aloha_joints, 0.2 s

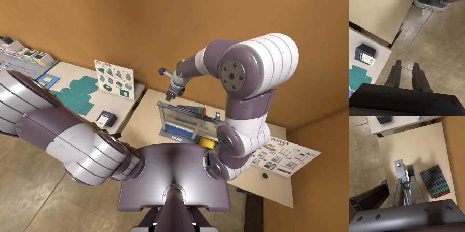R joints -25 18 -2 119 27 32 116, 398 33 1256, 13 32 -94, 93 -37 0, 20. L joints 54 -8 43 135 70 -6 -34, 172 385 1123, 3 22 -98, -100 -1 -4, 28. Torso joints 914. Base. Head 0 62. Camera 5 7 1771, 47 0 -88, 0 -100 0
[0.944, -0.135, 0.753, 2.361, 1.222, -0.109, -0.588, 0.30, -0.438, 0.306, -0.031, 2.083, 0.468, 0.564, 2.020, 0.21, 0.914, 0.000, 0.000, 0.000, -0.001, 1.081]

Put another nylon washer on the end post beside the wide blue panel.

[0.936, -0.144, 0.755, 2.368, 1.226, -0.112, -0.583, 0.30, -0.430, 0.302, -0.029, 2.087, 0.476, 0.564, 2.006, 0.00, 0.914, 0.001, 0.015, 0.000, 0.001, 1.079]
